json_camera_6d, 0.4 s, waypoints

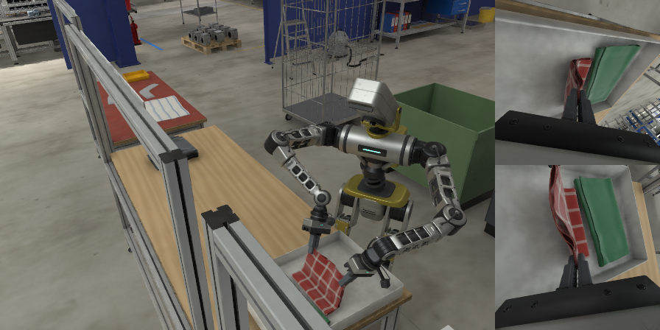R 250 331 1499, -19 98 -1, -80 -17 -57, 5. L 336 411 1357, -50 69 52, -81 -16 -57, 4. Base. Camera 1977, -6 -86 -51
{"right": {"position": [0.250, 0.331, 1.499], "rotation": [0.563, 0.104, -0.820, -0.803, -0.165, -0.573], "gripper": 0.005}, "left": {"position": [0.336, 0.411, 1.357], "rotation": [0.306, 0.708, -0.636, -0.807, -0.161, -0.568], "gripper": 0.004}, "base": [0.000, 0.000, 0.000]}

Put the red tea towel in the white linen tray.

{"right": {"position": [0.286, 0.352, 1.534], "rotation": [0.549, 0.099, -0.830, -0.820, -0.127, -0.558], "gripper": 0.001}, "left": {"position": [0.373, 0.432, 1.390], "rotation": [0.317, 0.710, -0.629, -0.817, -0.132, -0.561], "gripper": 0.002}, "base": [0.000, 0.000, 0.000]}
